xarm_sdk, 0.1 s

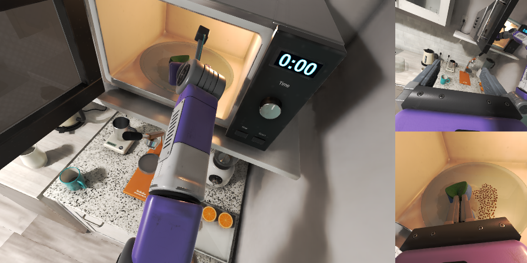R 547 -488 652, 85 -28 -45, -31 -95 1, 7. L 294 263 586, 67 -74 -8, -72 -67 16, 94. Camera 127 -261 959, 50 -41 -76, -44 -88 18
right.set_servo_cartesian([546.8, -487.5, 651.6, 178.4, -63.1, -16.7])
right.set_gripper_position(61)
left.set_servo_cartesian([294.3, 263.4, 585.6, 117.3, -79.7, 15.2])
left.set_gripper_position(850)

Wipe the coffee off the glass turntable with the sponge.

right.set_servo_cartesian([570.7, -450.6, 643.8, 179.9, -61.9, -9.5])
right.set_gripper_position(42)
left.set_servo_cartesian([295.1, 263.5, 585.4, 117.4, -79.7, 15.2])
